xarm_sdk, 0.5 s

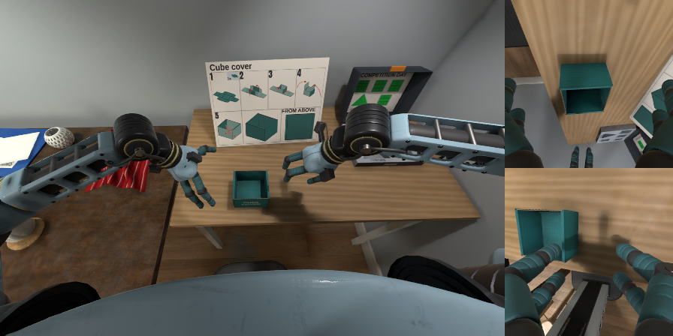R 368 -151 156, 18 29 -94, 0 -96 -30, 57, tips 19 -37 131, 19 36 131, -19 36 131, -19 -36 131. L 386 102 139, 11 -41 -91, 99 0 12, 112, tips 18 80 122, 19 -80 122, -19 -80 122, -19 80 122. Base. Head -4 58. Camera 121 -5 598, 53 -4 -85, -7 -100 0
right.set_servo_cartesian([368.5, -151.1, 155.9, -162.6, -9.9, -2.8])
right.set_gripper_position(436)
right.move_thumb(18.7, -37.0, 130.8)
right.move_index(18.6, 36.5, 130.9)
right.move_middle(-18.6, 36.4, 130.8)
right.move_ring(-18.6, -36.4, 130.8)
left.set_servo_cartesian([386.2, 102.2, 139.2, 172.6, 24.0, 86.9])
left.set_gripper_position(850)
left.move_thumb(18.1, 80.4, 122.2)
left.move_index(18.6, -80.1, 122.4)
left.move_middle(-18.6, -80.2, 122.5)
left.move_ring(-18.6, 80.2, 122.1)
base.move(0.0, 0.0, 0.0)
head.move(-4.0, 58.0)

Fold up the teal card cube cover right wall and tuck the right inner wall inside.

right.set_servo_cartesian([368.8, -150.9, 155.8, -162.6, -9.9, -2.8])
right.set_gripper_position(438)
right.move_thumb(18.7, -37.3, 130.8)
right.move_index(18.6, 36.7, 130.9)
right.move_middle(-18.6, 36.8, 130.8)
right.move_ring(-18.6, -36.7, 130.8)
left.set_servo_cartesian([383.8, 108.3, 146.4, 171.8, 21.9, 86.9])
left.move_thumb(18.1, 80.6, 122.1)
left.move_index(18.6, -80.2, 122.5)
left.move_middle(-18.6, -80.4, 122.3)
left.move_ring(-18.6, 80.4, 122.2)
base.move(0.2, -0.1, 0.0)
head.move(-3.9, 57.9)
